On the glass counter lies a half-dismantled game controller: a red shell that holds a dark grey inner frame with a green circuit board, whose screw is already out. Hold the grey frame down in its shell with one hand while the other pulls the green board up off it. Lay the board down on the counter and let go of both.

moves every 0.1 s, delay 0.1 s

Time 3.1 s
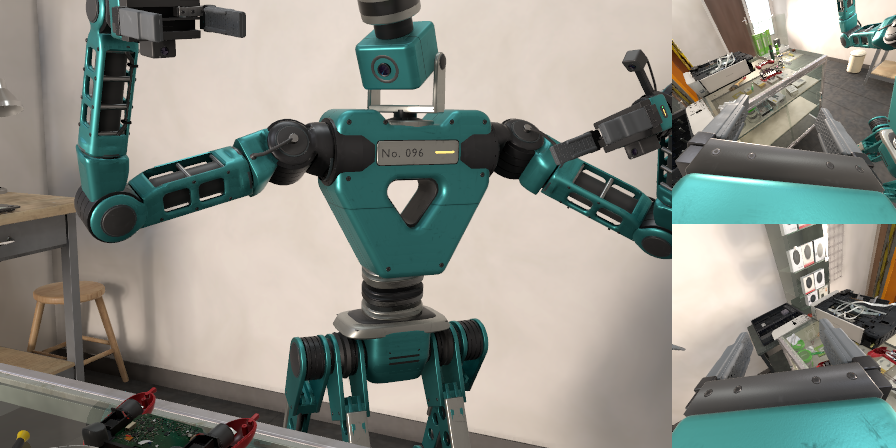C510 R461479457564517425423511436094e414539520 L582513502414526457466534588094e648555570

hold
R500504497501501499500 L498501498503500501500
R499511493503503497489 L494504495507499503494
R499520489506506496500 L490507491511498505500
R499528485508508494479 L488508488514498506494
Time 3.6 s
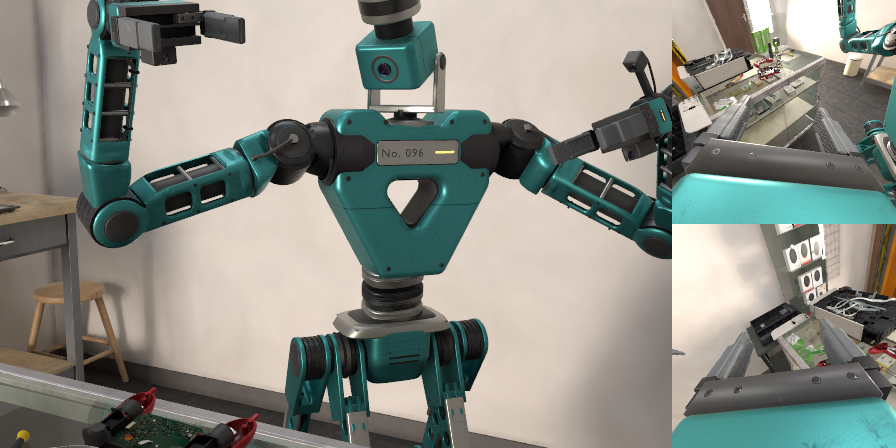C510 R461484454561518423421517441094e415543520 L580515500413527458464523590088e647555568

R498532482509508493500 L487508488516497507500
R497535481509509493477 L487509487517497507494
R498536482509509493500 L486509487517497507500
R498537482510509493484 L486509487516496507495
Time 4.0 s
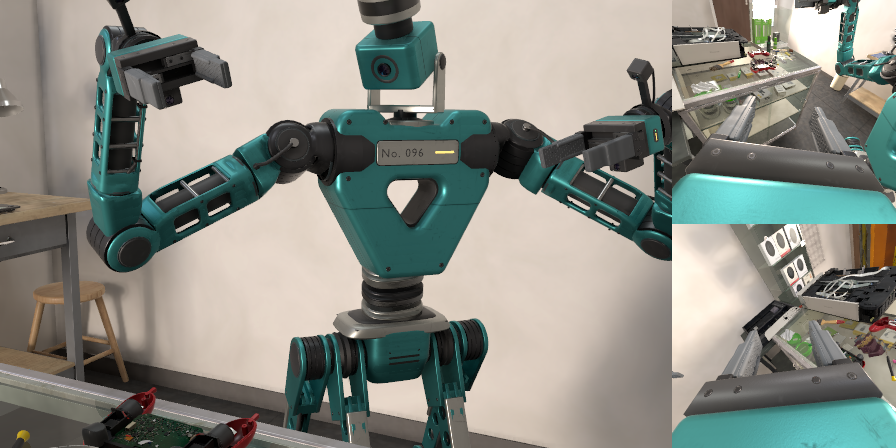C510 R460499446553522418417533455062e419553521 L574519494412528462459496591076e645554563

R498538481510509493500 L487509487516496507500
R498539481509509494487 L487508487517496507494
R498540481509509494500 L486508487517496507500
R497540482508509494487 L486509487516496507494
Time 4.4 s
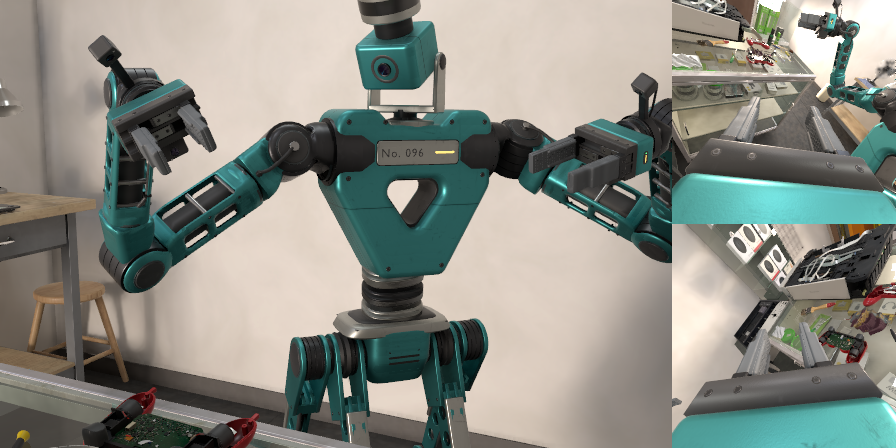C510 R459517437544530415416547473040e423561524 L567523488411528464456468584064e642554558

R497540483508509494500 L487509487516496506500
R498540483508509494488 L486508487516496506494
R498540483507508494500 L486509487517495507500
R497540483507507495489 L486509487517495507494
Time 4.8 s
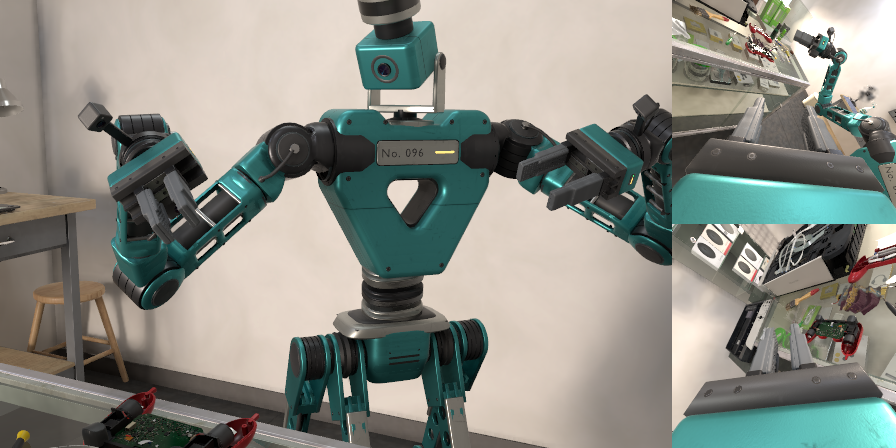C510 R458535430536536414419557490019e427568527 L561527482411528465455443569052e639554554

R497541484507507495500 L486508486516496506500
R497541484506507495500 L485509486516496506500
R498539485505507495500 L485510487516495506500
R498536487505506496500 L486509487516495506500
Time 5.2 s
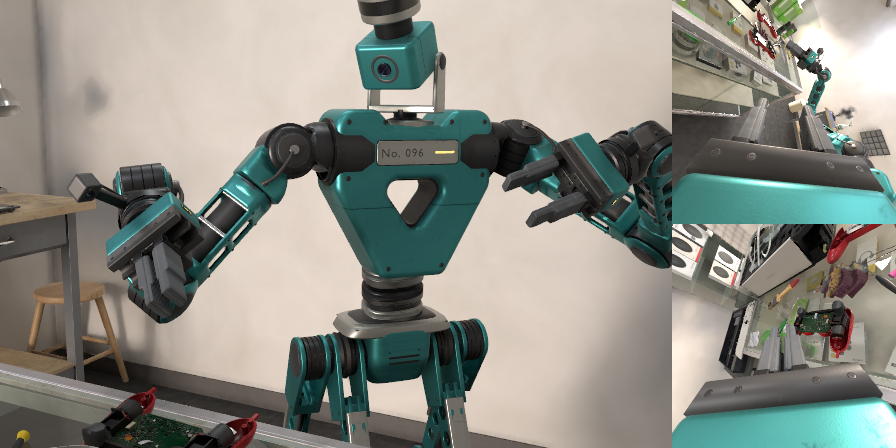C510 R457553422530541414423564504009e432574528 L554531476410529467458424549046e635554549

R498529489504504497500 L489507489513496505500
R498520492502503498500 L492505492509498504500
R499511496501502499500 L495503495505499502500
R500505499 L497501498502499501500
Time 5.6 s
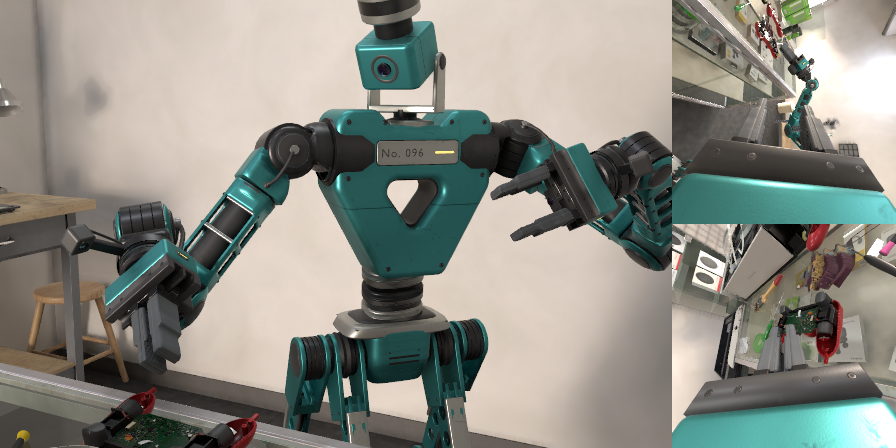C510 R456562419527544414426566510009e435577529 L551533472410528468461415535046e632554546

R500502499 L499500500501499500500
hold
hold
R500500501500501498500 L500501499
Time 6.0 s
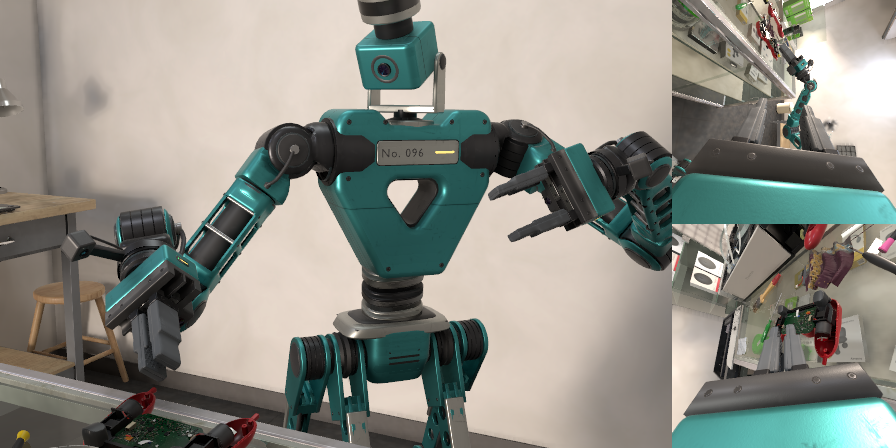C510 R456563419527544414426566510009e435577529 L550533472410529467460415534046e632554546

R503501502501503493500 L497502497503499501500
R506502502501504488500 L494503495506498503500
R508503502501505485500 L492505492509498504500
R508504503501506484500 L490507490511497504500
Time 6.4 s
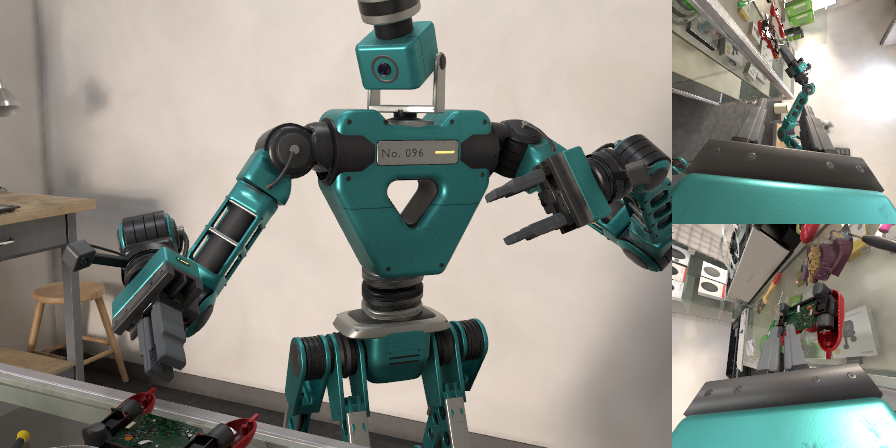C510 R458564419529540413438577515009e440580530 L548535470410528468463411526046e630555544

R507504502501506484500 L488507489512496504500
R506504502502506484500 L487507489513496505500
R506503501502506484500 L487507489513496505500
R506504501501506484500 L488508489513496504500
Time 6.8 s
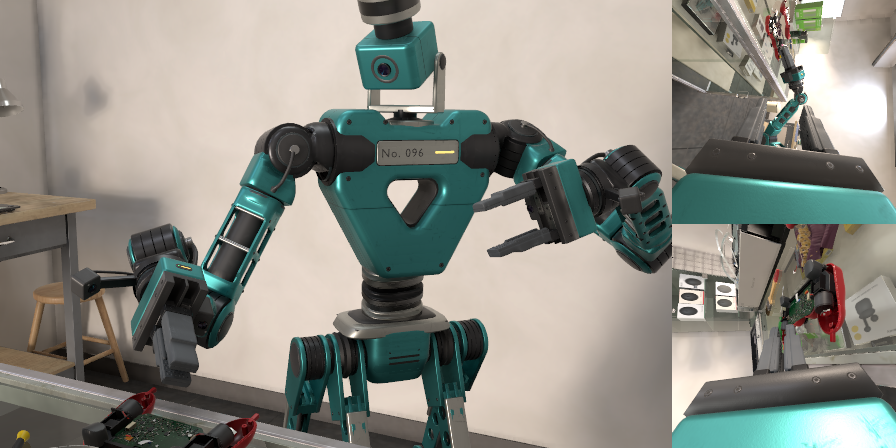C510 R461565420530535411461589522009e448585531 L542538465410528468468405505046e626554540

R506505500501506484500 L488508489512496504500
R505505500501506484500 L487508489512496505500
R505505499501506484500 L487508489512496505500
R505507498502506484500 L487508488512495504500
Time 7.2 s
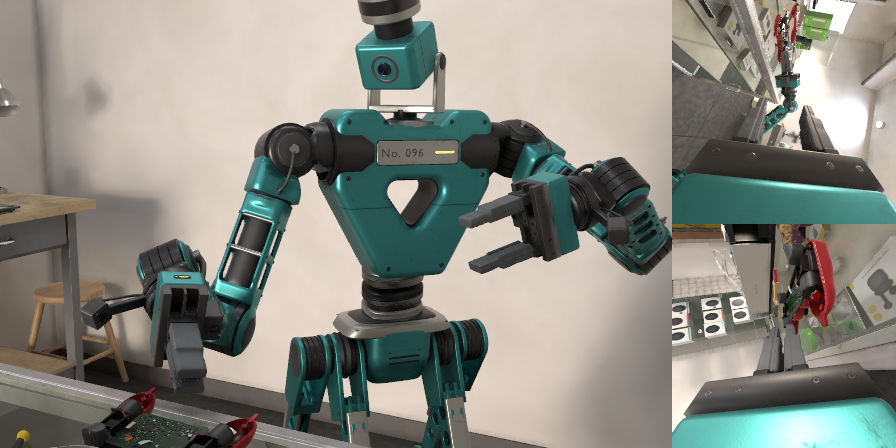C510 R464568420530529409487596526009e457589533 L536542460409528468475404485046e621554537

R503508496502506484500 L487508489512495503500e486501492
R502508494501506484500 L488508490511496503500e487501493
R501509491501505487500 L491506492508497503500
R499509489501504492500 L494504494505498502500
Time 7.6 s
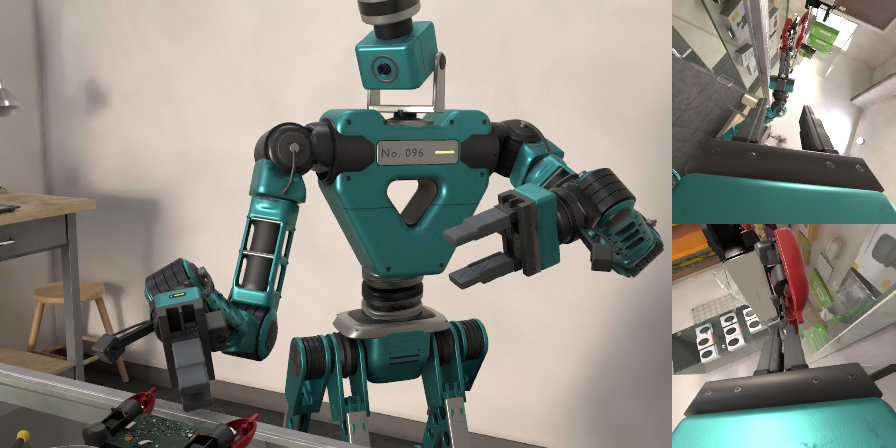C510 R465571417528524407511595528009e465591533 L531545456410529467481407468046e615554534

R497506489500502496500 L497502497503499501500
R496504490500500498500
R496503492
R497502494
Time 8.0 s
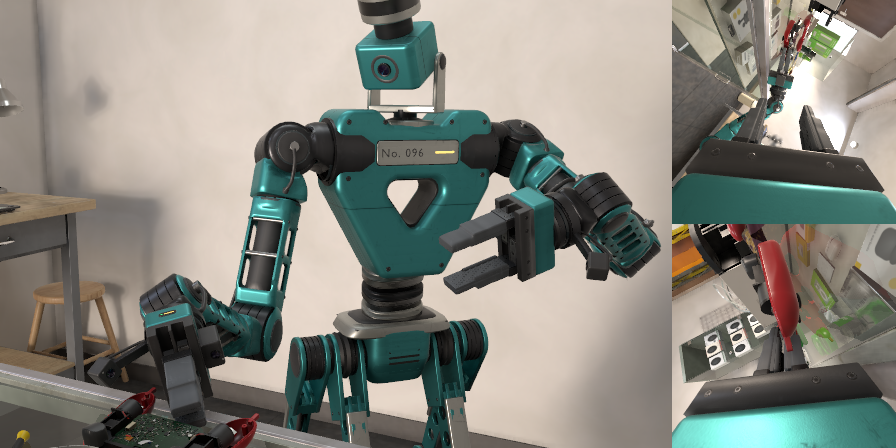C510 R464574413528523407516595528009e465590530 L531545455410529467482408466046e615554533

R498501496
hold
hold
R500501500
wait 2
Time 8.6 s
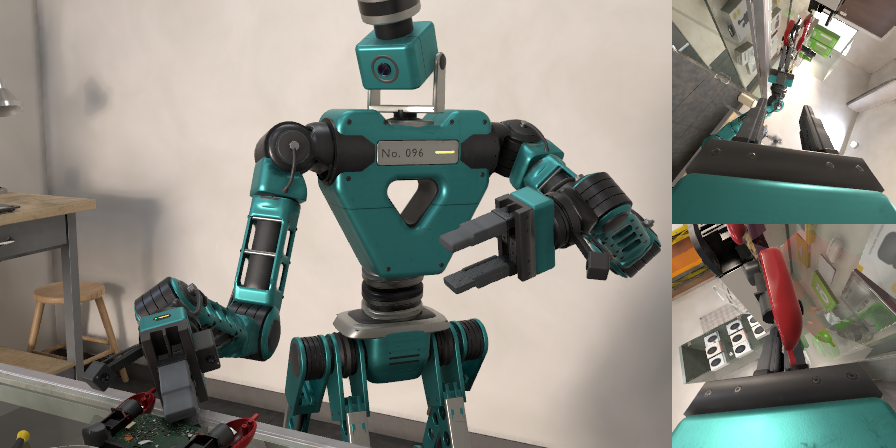C510 R463574412528523407516595528009e465590529 L531545455410529467482408466046e615554533

hold
R500500500500500500491
hold
hold
hold
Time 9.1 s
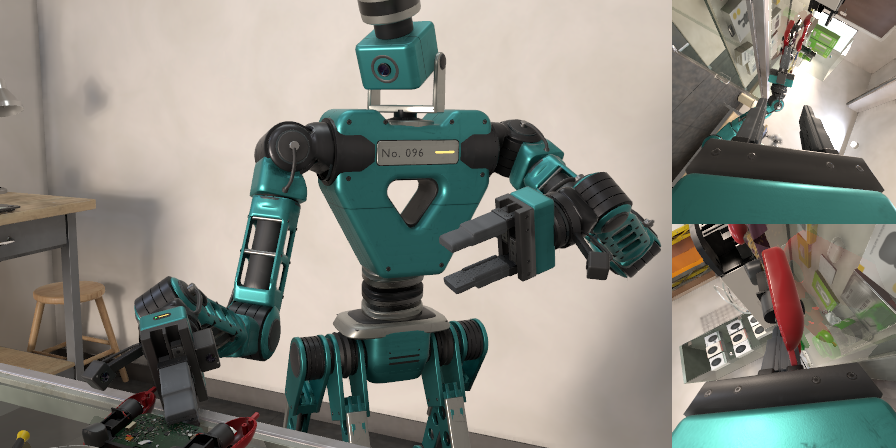C510 R463573412527522406516595527001e465590529 L531545455410529467482408466046e615554533

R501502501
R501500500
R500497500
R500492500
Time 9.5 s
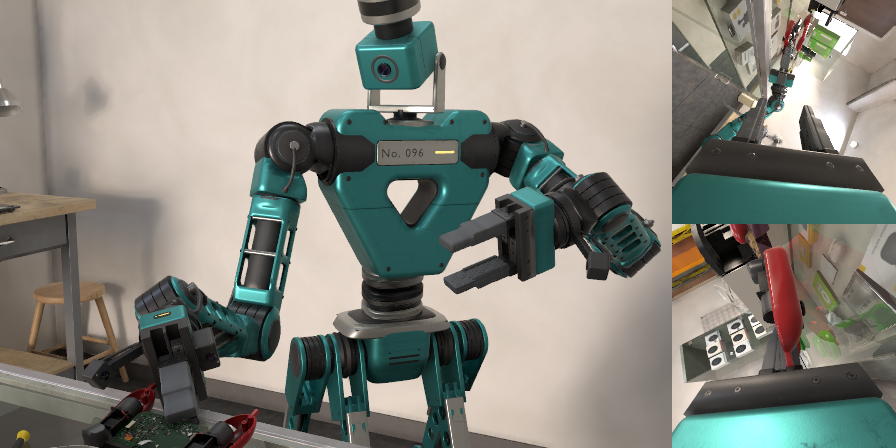C510 R463573412527523407516595528001e465590529 L531545455410529467482408466046e615554533

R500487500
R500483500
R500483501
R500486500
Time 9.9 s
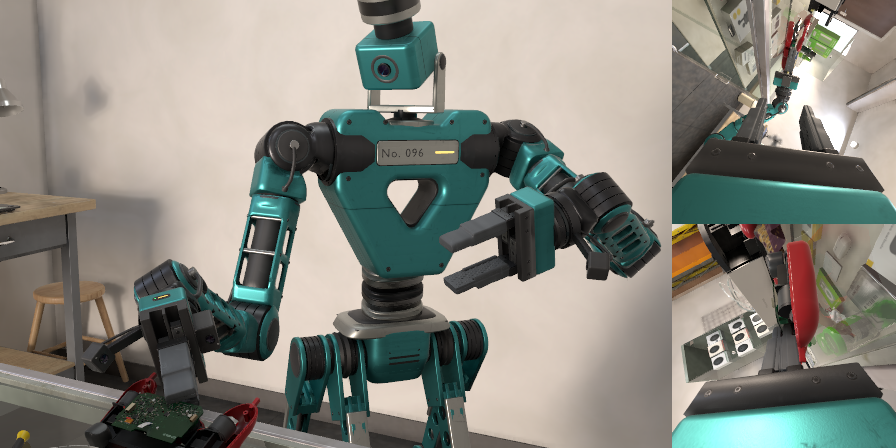C510 R463567412528523407516595528002e465588526 L531545455410529467482408466046e615554533

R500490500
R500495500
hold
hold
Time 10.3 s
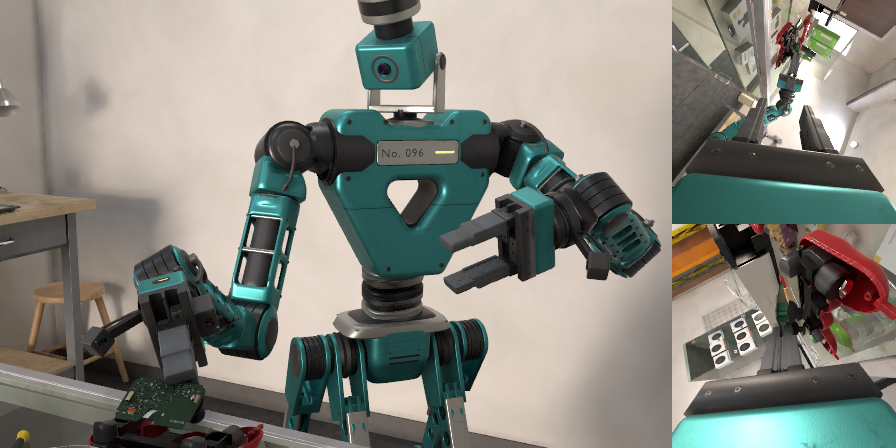C510 R463564412528523407516595528003e464588525 L531545455410529467482408466046e615554533

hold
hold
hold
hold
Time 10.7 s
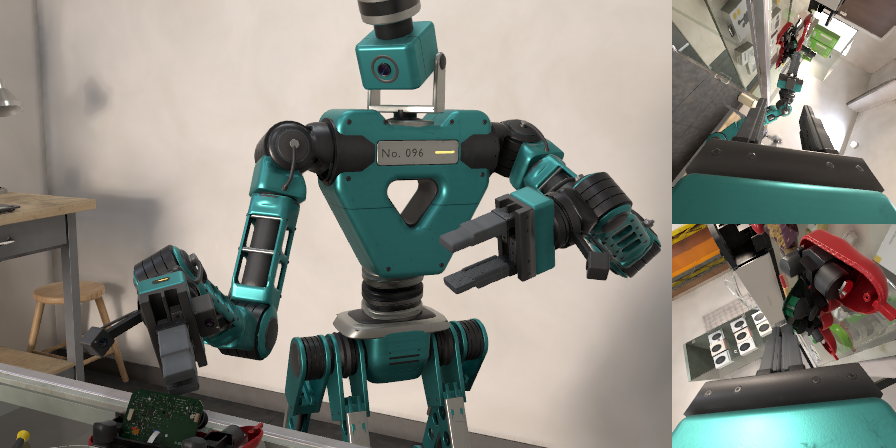C510 R463564412528523407516595528003e464588525 L531545455410529467482408466046e615554533

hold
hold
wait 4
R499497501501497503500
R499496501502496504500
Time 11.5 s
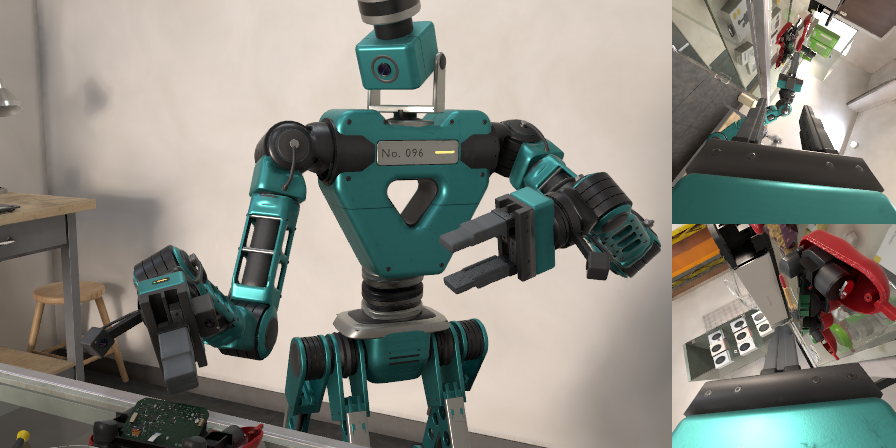C510 R463564412528524407515595529000e463587525 L531545455410529467482408466046e615554533

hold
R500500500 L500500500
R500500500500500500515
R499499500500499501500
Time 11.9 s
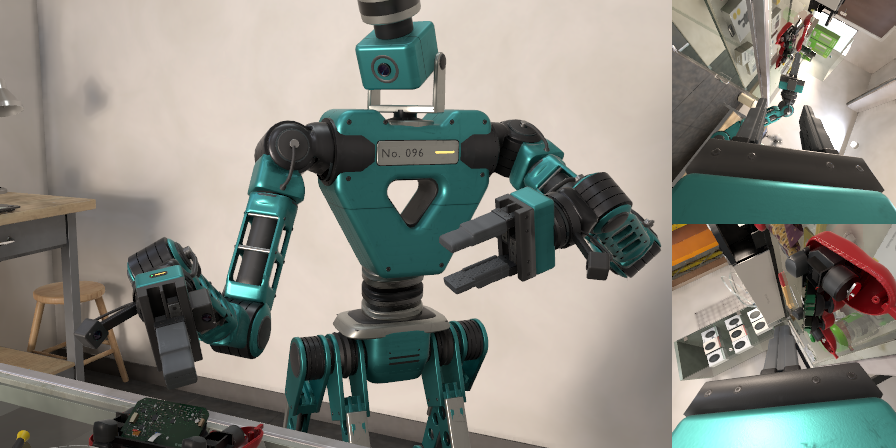C510 R463563412530526408511595530000e462587524 L531545455410529467482408466046e615554533

R499498500501497502520
R499495501504493506500
R497491503506489510519
R496490503506488511500
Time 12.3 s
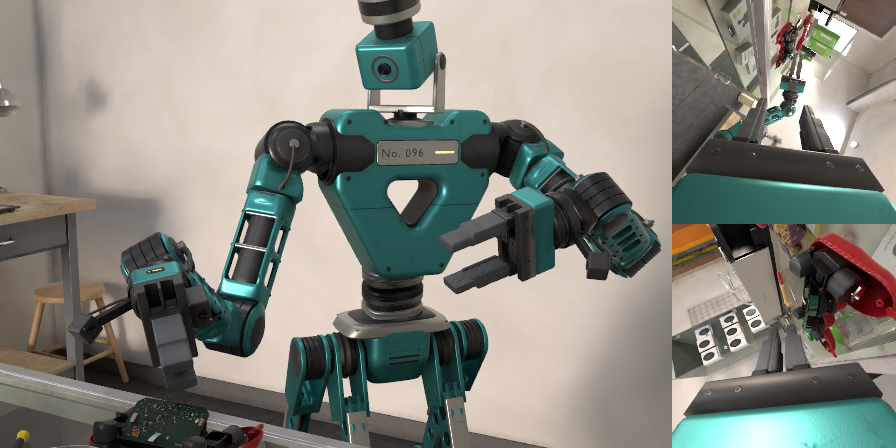C510 R462561413535532412503594535020e455583521 L531545455410529467482408466046e615554533

R496491503507488512506
R496492503508489512500
R496493503507490512505
R496494502507490513500
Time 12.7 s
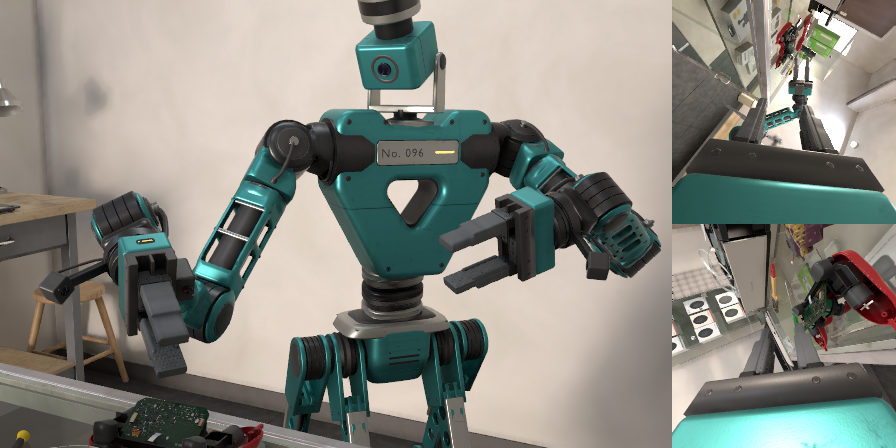C510 R460557414542548423479588543035e444574514 L531545455410529467482408466046e615554533

R496495502508491514500
R496496502508492514500
R496496501508492514500
R496498501508493515500
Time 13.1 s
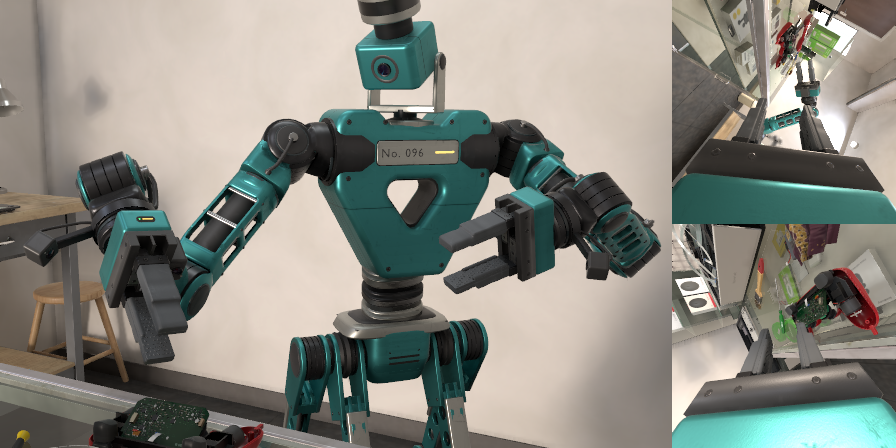C510 R459556415540565436455575548035e438563508 L531545455410529467482408466046e615554533

R495499501507494515500
R495500500506495516500
R496502499506496516500
R496503499506497517500
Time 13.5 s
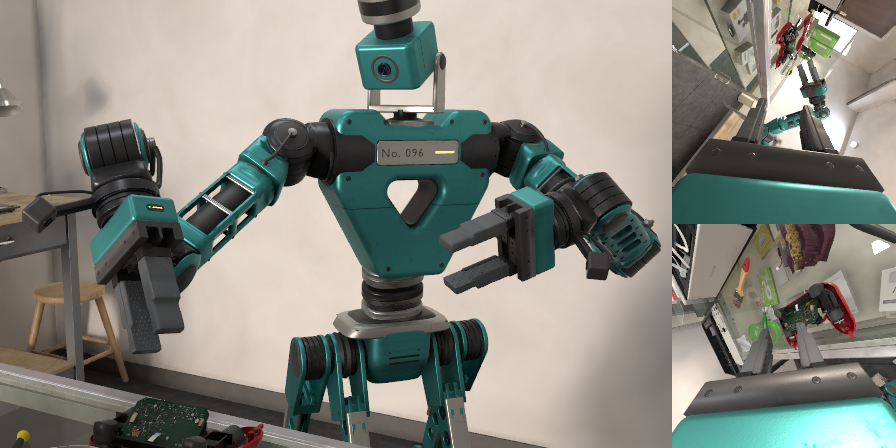C510 R456555415527580447435556551035e436554503 L531545455410529467482408466046e615554533

R495504498504497517500e505489490
R496505497503497517500e503492494
R497507497502498518500e497489496
R495508496500499518500e495491499
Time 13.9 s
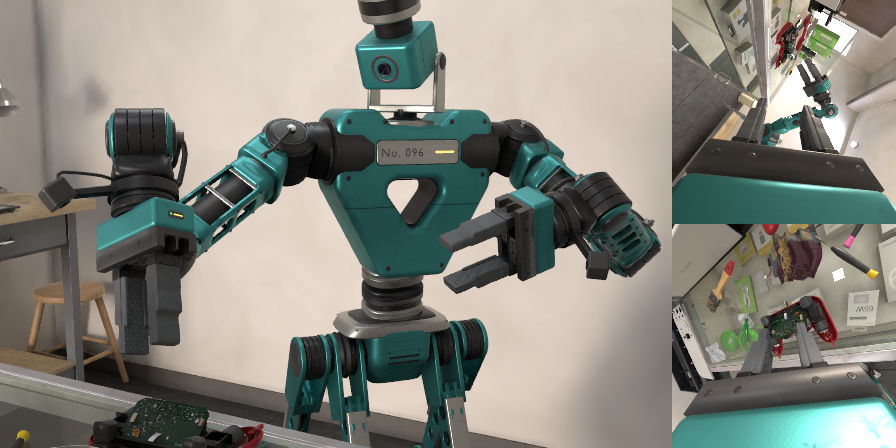C510 R455557414507588453420533551035e437549500 L531546455410529467482408466046e615554533

R494509495498498518500
R494510494496497517500
R493511494495496516500
R490511494494495515500
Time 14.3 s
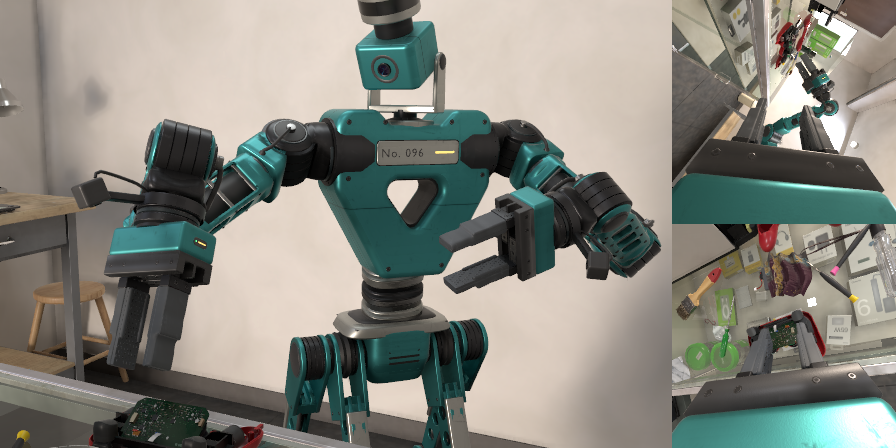C510 R452562412485585450412512547035e435548501 L531545455410529467482408466046e615554533

R488510493493493513500
R488509493495493508500
R489510493497495504500
R494507495499497502500
